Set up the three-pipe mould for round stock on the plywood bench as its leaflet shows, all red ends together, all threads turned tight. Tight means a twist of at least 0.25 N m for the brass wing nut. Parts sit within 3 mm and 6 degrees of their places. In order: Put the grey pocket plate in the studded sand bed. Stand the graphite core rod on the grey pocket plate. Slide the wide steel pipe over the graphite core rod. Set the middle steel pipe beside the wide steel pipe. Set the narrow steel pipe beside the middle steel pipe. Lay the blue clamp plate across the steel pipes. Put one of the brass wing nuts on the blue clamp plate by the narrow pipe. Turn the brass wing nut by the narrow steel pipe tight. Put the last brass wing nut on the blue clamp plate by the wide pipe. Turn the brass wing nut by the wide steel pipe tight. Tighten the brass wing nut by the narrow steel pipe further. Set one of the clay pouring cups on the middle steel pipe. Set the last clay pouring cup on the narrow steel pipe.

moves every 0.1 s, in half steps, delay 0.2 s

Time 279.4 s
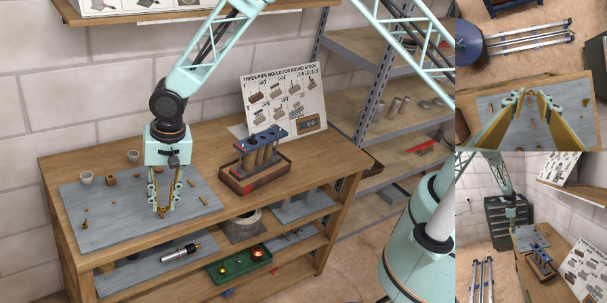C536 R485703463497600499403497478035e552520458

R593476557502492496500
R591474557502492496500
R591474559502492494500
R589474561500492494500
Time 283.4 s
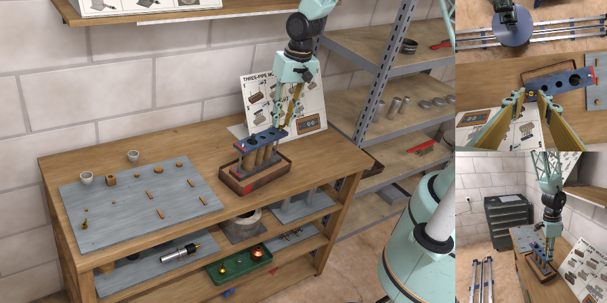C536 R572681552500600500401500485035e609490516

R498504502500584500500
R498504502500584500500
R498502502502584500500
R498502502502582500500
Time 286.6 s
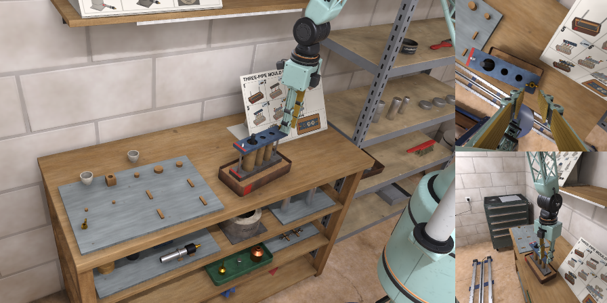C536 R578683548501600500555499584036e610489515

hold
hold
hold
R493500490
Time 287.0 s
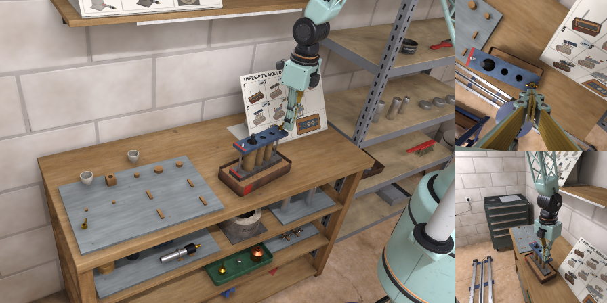C536 R578683548501600500555499584000e610489515

R485500481
R477500479
R471500488
R455502510
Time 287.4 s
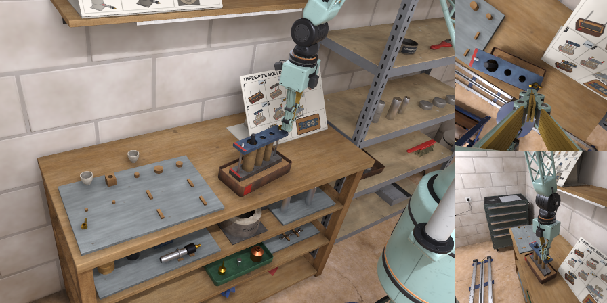C536 R575683545501600501555499584000e608489513

R438500533
R448500543498500502500
R480500537
R512500543
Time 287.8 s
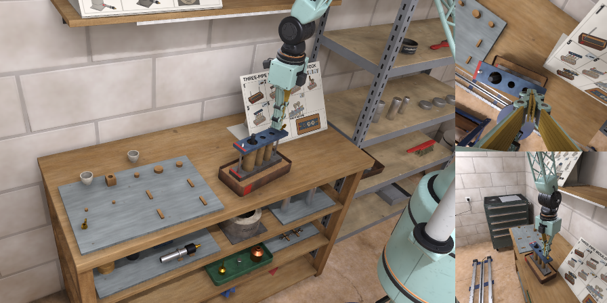C536 R565683550502600500555499584000e604493514

R531502552
R536500542
R535500520
R547500487
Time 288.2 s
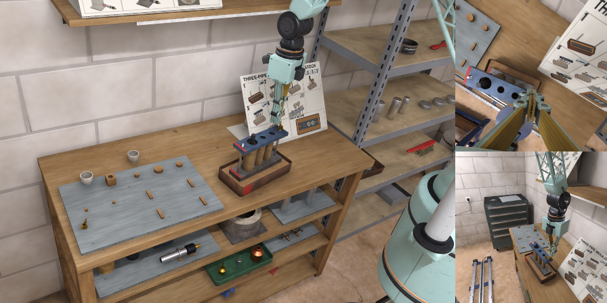C536 R569683559500600499555501583000e608494520

R562500465
R552500457
R520498463
R488500459
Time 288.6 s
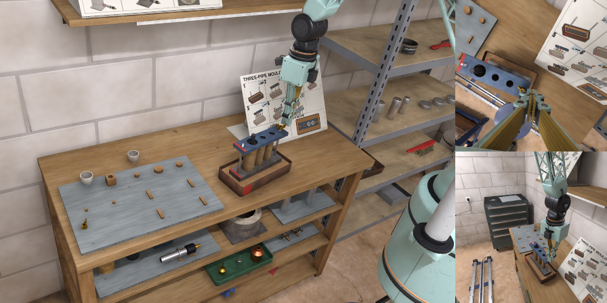C536 R580683554499600500555500583000e613490519

R471500447
R464500456
R463502480
R453502513
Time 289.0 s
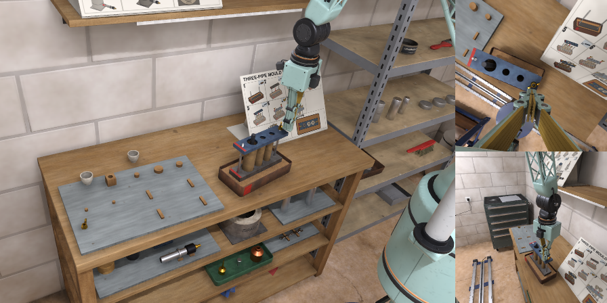C536 R575683545500600501555499583000e608489513

R438502535
R450500543
R480500537
R510500544
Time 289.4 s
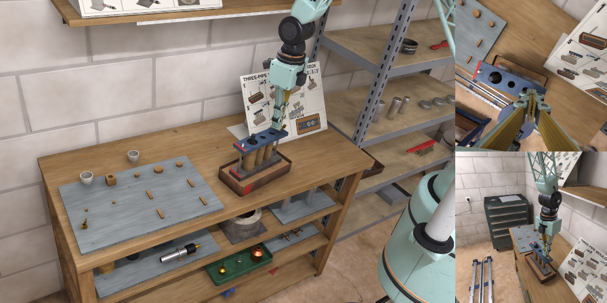C536 R565683550502600499555499583000e604493515

R529502553
R534502544
R535500520
R547498487
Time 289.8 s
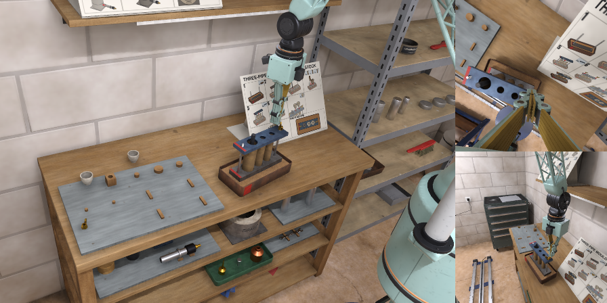C536 R569683559500600499555501583000e607494521

R562498465
R552498457
R520500463
R488502457
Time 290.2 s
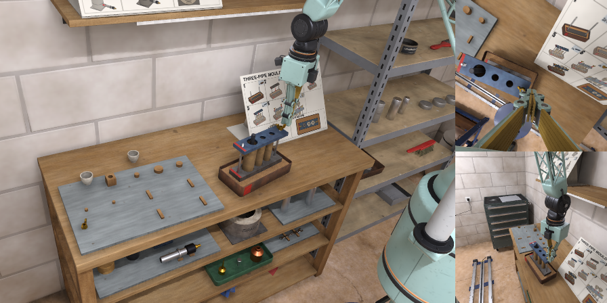C536 R580683554499600500555500583000e612490519

R471502447
R474500459
hold
hold
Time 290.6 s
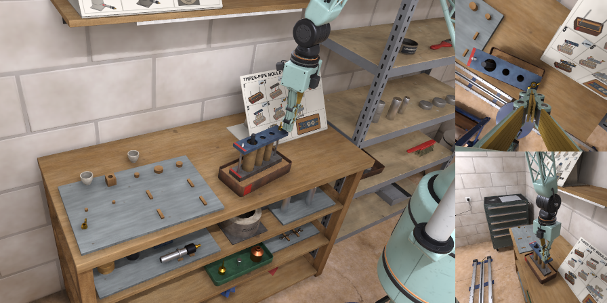C536 R576683545500600501555499583000e609489514

hold
R488502497
R474502497
R451500515
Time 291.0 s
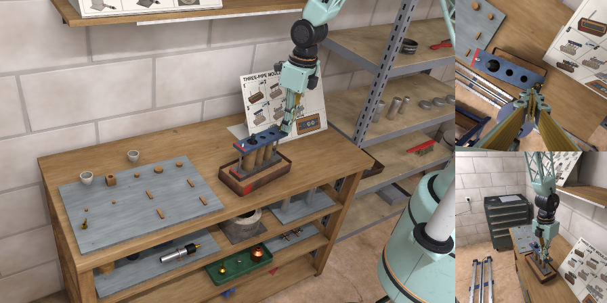C536 R575683544500600500555500584000e608490514

R438500535
R452500543
R482502539
R512500545
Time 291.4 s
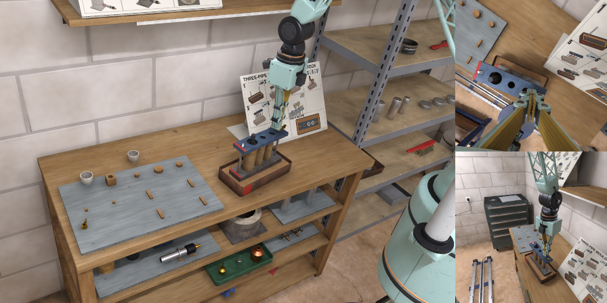C536 R565683550502600499555500584000e603493515

R531500552
R536500540
R537500516
R547500485
